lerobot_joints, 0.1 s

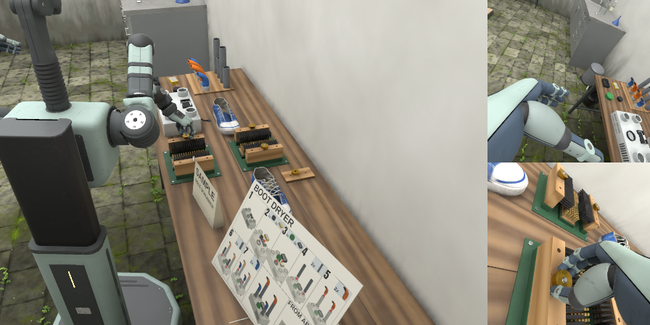R joints 125 -6 12 100 49 -32 92, 461 -272 88, 0 -1 -100, -24 -97 1, 20, tips 12 23 104, 21 54 105, 5 57 105, -9 36 47. L joints 153 77 73 105 72 -18 18, 479 313 449, 36 -84 -42, -77 -51 38, 81, tips 13 10 103, 18 -89 104, 3 -89 105, -11 -90 102. Torso joints 693. Base. Camera -941 -535 967, 81 1 -59, 2 -100 1
{"right_j1.pos": 125.2, "right_j2.pos": -5.6, "right_j3.pos": 12.4, "right_j4.pos": 100.5, "right_j5.pos": 49.3, "right_j6.pos": -32.4, "right_j7.pos": 92.0, "right_grip.pos": 24, "right_thumb_x.pos": 12.4, "right_thumb_y.pos": 23.4, "right_thumb_z.pos": 104.3, "right_index_x.pos": 20.9, "right_index_y.pos": 54.4, "right_index_z.pos": 104.8, "right_middle_x.pos": 4.7, "right_middle_y.pos": 57.0, "right_middle_z.pos": 104.8, "right_ring_x.pos": -8.5, "right_ring_y.pos": 36.4, "right_ring_z.pos": 46.9, "left_j1.pos": 152.8, "left_j2.pos": 77.0, "left_j3.pos": 73.5, "left_j4.pos": 105.5, "left_j5.pos": 72.1, "left_j6.pos": -18.5, "left_j7.pos": 18.3, "left_grip.pos": 100, "left_thumb_x.pos": 12.6, "left_thumb_y.pos": 10.3, "left_thumb_z.pos": 103.3, "left_index_x.pos": 17.8, "left_index_y.pos": -89.0, "left_index_z.pos": 104.3, "left_middle_x.pos": 3.4, "left_middle_y.pos": -89.5, "left_middle_z.pos": 105.3, "left_ring_x.pos": -10.6, "left_ring_y.pos": -90.1, "left_ring_z.pos": 102.1, "t1.pos": 693.2, "forward.pos": 0.0, "left.pos": 0.0, "turn_left.pos": 0.0}

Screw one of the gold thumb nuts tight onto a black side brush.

{"right_j1.pos": 119.8, "right_j2.pos": -3.0, "right_j3.pos": 12.5, "right_j4.pos": 87.5, "right_j5.pos": 55.5, "right_j6.pos": -50.2, "right_j7.pos": 102.5, "right_grip.pos": 6, "right_thumb_x.pos": 16.3, "right_thumb_y.pos": 55.3, "right_thumb_z.pos": 89.4, "right_index_x.pos": 18.0, "right_index_y.pos": 39.4, "right_index_z.pos": 99.3, "right_middle_x.pos": 4.4, "right_middle_y.pos": 42.8, "right_middle_z.pos": 98.8, "right_ring_x.pos": -8.5, "right_ring_y.pos": 36.5, "right_ring_z.pos": 46.9, "left_j1.pos": 153.0, "left_j2.pos": 77.1, "left_j3.pos": 73.5, "left_j4.pos": 105.6, "left_j5.pos": 72.2, "left_j6.pos": -18.5, "left_j7.pos": 18.3, "left_grip.pos": 100, "left_thumb_x.pos": 12.6, "left_thumb_y.pos": 10.3, "left_thumb_z.pos": 103.3, "left_index_x.pos": 17.8, "left_index_y.pos": -89.0, "left_index_z.pos": 104.3, "left_middle_x.pos": 3.4, "left_middle_y.pos": -89.5, "left_middle_z.pos": 105.3, "left_ring_x.pos": -10.6, "left_ring_y.pos": -90.1, "left_ring_z.pos": 102.1, "t1.pos": 693.3, "forward.pos": 0.0, "left.pos": 0.0, "turn_left.pos": 0.0}
